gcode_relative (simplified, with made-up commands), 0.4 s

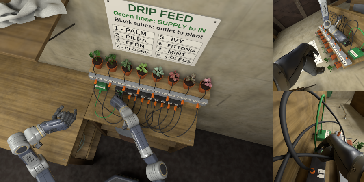R 728 160 847, 82 7 -57, 0 99 12, 0, tips 15 36 124, 16 57 126, 6 44 64, -10 43 57, -22 42 51. L 511 324 1122, 97 0 -26, -1 100 -1, 32, tips 15 -14 124, 15 -79 125, 6 -44 74, -10 -40 66, -22 -39 60. Base. Camera 345 -47 1985, 36 9 -93, 25 -97 1

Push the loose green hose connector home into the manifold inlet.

T1 G91 G1 X5.6 Y-3.0 Z-0.6
T1 M100 (index) -0.8 -1.1 -0.1
T1 M100 (middle) 0.0 0.2 -1.3
T1 M100 (ring) 0.1 -0.1 -1.3
T2 G91 G1 X0.0 Y0.0 Z0.0 A0.0 B0.0 C0.0 S32.1
